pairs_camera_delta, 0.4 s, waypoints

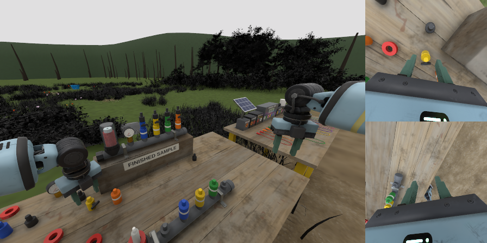R 382 110 458, 1 93 37, 95 11 -30, 45. L -359 277 459, -11 89 44, 53 -32 79, 49. Base. Camera 501, 0 -93 -37

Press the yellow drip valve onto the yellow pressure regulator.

R: position x=+0 y=-1 z=+0 | L: position x=+0 y=+38 z=+15 rotation rx=+0.0 ry=+0.0 rz=-0.1 | base forward=+0 left=+0 turn_left=+0.0
